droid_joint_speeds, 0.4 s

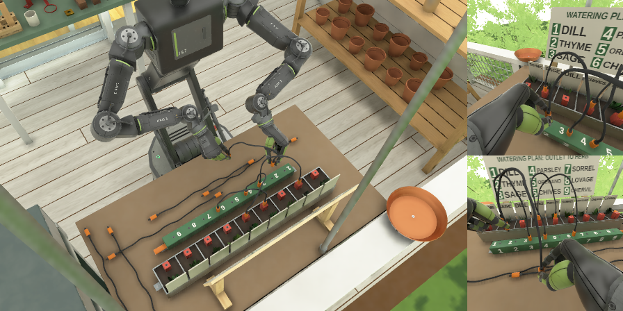R joints 69 45 -103 125 9 -66 140, 457 -73 893, 25 56 -79, 92 -40 1, 1, tips 15 36 124, 16 59 126, 7 45 63, -10 44 55, -22 42 50. L joints 71 26 -87 97 21 -76 134, 596 38 937, 41 -45 -79, -75 -66 -1, 1, tips 15 -36 124, 16 -58 126, 7 -45 63, -10 -43 56, -22 -42 51. Torso joints 443. Base. Camera 1141 -536 2206, -43 31 -85, 55 83 3

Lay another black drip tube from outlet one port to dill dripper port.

[0.10, -0.12, 0.02, -0.27, 0.15, 0.16, -0.06, 1.00, 0.000, 0.000, 0.000, 0.000, 0.000, 0.000, 0.000, 0.000, 0.000, 0.000, 0.000, 0.000, 0.000, 0.000, 0.000, 0.05, -0.31, 0.03, -0.69, 0.10, 0.33, -0.20, 1.00, 0.003, -0.022, -0.013, 0.007, 0.023, -0.017, 0.000, 0.000, 0.000, 0.000, 0.000, 0.000, 0.000, 0.000, 0.000, 0.001, 0.000, 0.000, 0.000]
